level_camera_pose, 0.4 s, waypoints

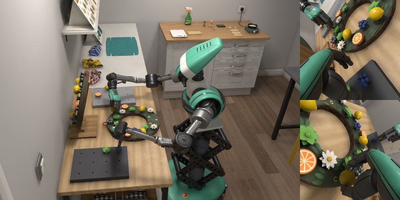R -224 1192 1666, -24 96 -15, 54 0 -84, 32, tips 15 22 124, 24 69 126, 6 70 125, -10 43 56, -22 42 51. L -157 1176 1300, -19 98 -1, 6 0 -100, 62, tips 15 -8 125, 24 -85 125, 7 -86 125, -10 -40 66, -22 -39 60. Base. Camera 1271, 1 56 83, 100 -2 0
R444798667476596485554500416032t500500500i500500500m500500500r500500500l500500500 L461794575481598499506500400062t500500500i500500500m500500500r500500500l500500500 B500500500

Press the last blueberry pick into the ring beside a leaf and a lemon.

R444800667477596485554500416017t501511498i498494499m501494498 L461798575481598499506500400062r500500499l501500499
